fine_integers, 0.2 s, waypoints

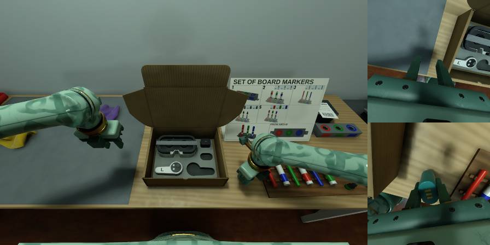R 337 -241 53, 0 -1 -100, 54 -84 0, 32. L 396 239 190, 13 0 -99, 1 -100 0, 35. Base. Head 0 50. Camera 132 0 624, 64 0 -77, 0 -100 0
33748,-24108,5276,30076,8875,-33,3174,39561,23853,18993,31328,83,2107,3497,0,0,0,-11,8744

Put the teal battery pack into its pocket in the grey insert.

33786,-24009,9837,30076,8881,-68,38,39544,23872,18999,31324,84,2113,3497,0,-1,0,-10,8744
